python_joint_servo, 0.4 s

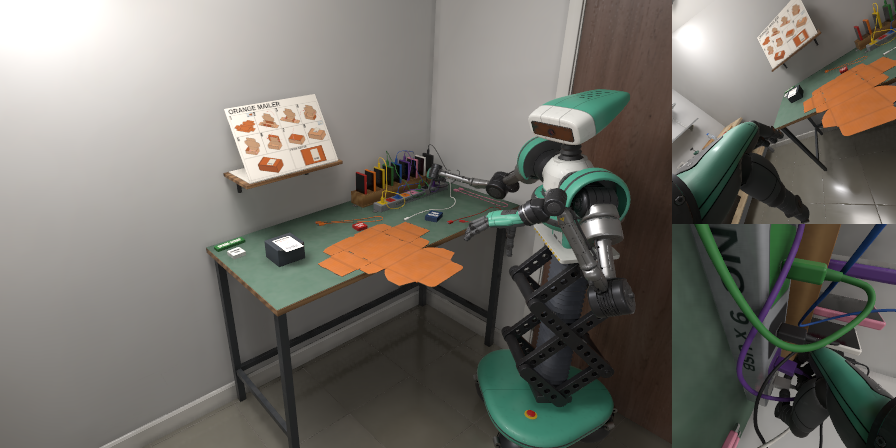R joints 23 45 23 56 -33 -66 3, 307 -835 899, -69 -54 -49, 62 -79 0, 2, tips 16 36 105, 18 60 107, 6 46 63, -10 43 56, -22 41 51. L joints 7 48 45 132 85 -96 -6, 370 342 1129, 24 -13 -96, -84 46 -27, 96, tips 15 12 123, 21 -106 124, 4 -106 125, -13 -107 122, -28 -104 102. Torso joints 273. Base. Camera 729 1566 1763, 5 -91 -42, -100 -4 -4
right.servo_j([0.409, 0.777, 0.407, 0.969, -0.578, -1.156, 0.048])
right.gripper.move(0.002)
right.move_thumb(0.016, 0.036, 0.105)
right.move_index(0.018, 0.060, 0.107)
right.move_middle(0.006, 0.046, 0.063)
right.move_ring(-0.010, 0.043, 0.056)
right.move_little(-0.022, 0.041, 0.051)
left.servo_j([0.126, 0.831, 0.778, 2.307, 1.483, -1.682, -0.112])
left.gripper.move(0.096)
left.move_thumb(0.015, 0.012, 0.123)
left.move_index(0.021, -0.106, 0.124)
left.move_middle(0.004, -0.106, 0.125)
left.move_ring(-0.013, -0.107, 0.122)
left.move_little(-0.028, -0.104, 0.102)
torso.move(0.273)
base.move(0.000, 0.000, 0.000)

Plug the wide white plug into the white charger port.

right.servo_j([0.413, 0.778, 0.405, 0.965, -0.577, -1.158, 0.044])
right.gripper.move(0.010)
right.move_thumb(0.017, 0.026, 0.107)
right.move_index(0.017, 0.068, 0.107)
right.move_middle(0.006, 0.043, 0.071)
right.move_ring(-0.010, 0.040, 0.062)
right.move_little(-0.021, 0.039, 0.058)
